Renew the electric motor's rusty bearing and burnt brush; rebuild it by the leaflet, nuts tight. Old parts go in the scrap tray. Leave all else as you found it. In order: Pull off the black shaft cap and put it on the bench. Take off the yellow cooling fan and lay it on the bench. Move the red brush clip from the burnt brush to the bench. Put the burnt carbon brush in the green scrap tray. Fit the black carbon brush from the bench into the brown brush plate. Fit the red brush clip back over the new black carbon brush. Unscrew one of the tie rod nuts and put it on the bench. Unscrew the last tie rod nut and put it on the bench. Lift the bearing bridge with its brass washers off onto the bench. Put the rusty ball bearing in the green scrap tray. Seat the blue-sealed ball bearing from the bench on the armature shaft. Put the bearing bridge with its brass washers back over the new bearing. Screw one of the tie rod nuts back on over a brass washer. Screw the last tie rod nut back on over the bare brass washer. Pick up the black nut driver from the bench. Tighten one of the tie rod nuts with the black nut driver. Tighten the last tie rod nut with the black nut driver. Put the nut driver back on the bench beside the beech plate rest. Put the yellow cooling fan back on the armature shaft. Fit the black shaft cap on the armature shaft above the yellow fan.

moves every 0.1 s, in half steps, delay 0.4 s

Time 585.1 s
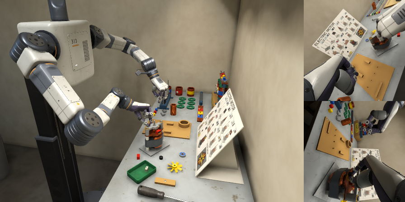C523 R496632482549580465573485567000t516537624i516556625m506545563r490543556l478541551e442589400 L510621531498600501428498570000t521456581i518453624m506456575r490460566l478461559e458554619

R503504493507500492500
hold
R496504499501500496500
R495502496500500500500
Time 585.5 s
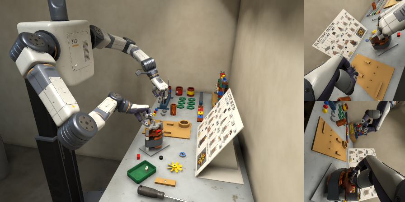C523 R497632480554578470571475565000t515537624i516556625m506545563r490543556l478541551e438590397 L511621531498600501428498570000t521456581i518453624m506456575r490460566l478461559e458554619

R496504499496500505500
R502504501489500511500t504516494
R505504504485500516500
R506504507483500517500e535486522
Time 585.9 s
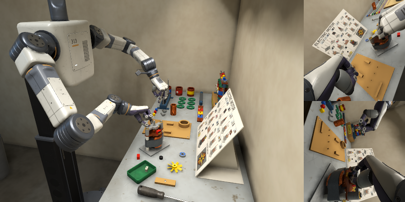C523 R497632479556578472571472565000t514537624i516556625m506545563r490543556l478541551e436590395 L511621531498600501428498570000t521456581i518453624m506456575r490460566l478461559e458554619

R505504508485500516500
R503506508489498513500
hold
R500504504497500503500
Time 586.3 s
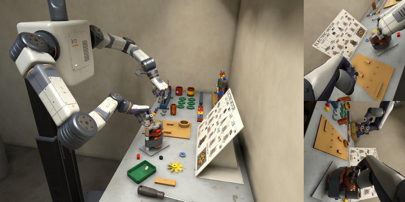C523 R497633479549580465573485567000t514537624i516556625m506545563r490543556l478541551e441589398 L510621531498600501428498570000t521456581i518453624m506456575r490460566l478461559e458554619

R500504504499500502500
hold
hold
R499500502t506517494
